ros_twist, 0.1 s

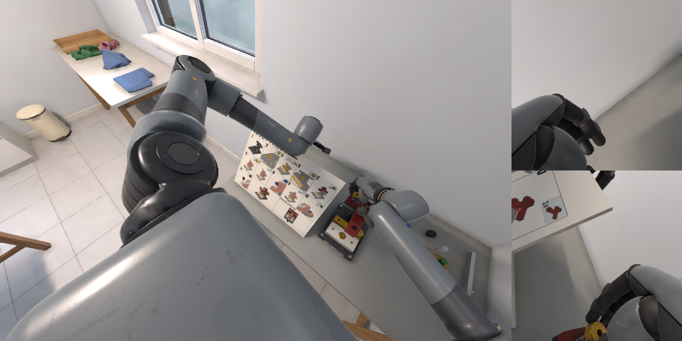R 585 40 942, 17 0 -99, 59 80 11, 19, tips 17 27 123, 25 62 124, 6 64 125, -14 43 56. L 576 321 976, -7 18 -98, -94 -34 1, 35, tips 16 -21 124, 26 -72 125, 6 -73 125, -13 -40 67. Base. Head 50 55. Camera 96 56 1535, 37 44 -82, 77 -64 0

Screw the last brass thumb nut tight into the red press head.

right_twist: {linear: {x: -0.016, y: 0.002, z: -0.016}, angular: {x: 0.04, y: -0.09, z: 0.00}}
right_gripper: {position: 0.004}
right_thumb: {thumb_x: 0.000, thumb_y: 0.000, thumb_z: 0.000}
right_index: {index_x: 0.000, index_y: 0.000, index_z: 0.000}
right_middle: {middle_x: 0.000, middle_y: 0.000, middle_z: 0.000}
right_ring: {ring_x: 0.000, ring_y: 0.000, ring_z: 0.000}
left_twist: {linear: {x: 0.000, y: 0.000, z: 0.000}, angular: {x: 0.00, y: 0.00, z: 0.00}}
left_gripper: {position: 0.034}
left_thumb: {thumb_x: 0.000, thumb_y: 0.000, thumb_z: 0.000}
left_index: {index_x: 0.000, index_y: 0.000, index_z: 0.000}
left_middle: {middle_x: 0.000, middle_y: 0.000, middle_z: 0.000}
left_ring: {ring_x: 0.000, ring_y: 0.000, ring_z: 0.000}
cmd_vel: {linear: {x: 0.000, y: 0.000}, angular: {z: 0.00}}
head: {pan: 0.00, tilt: 0.00}
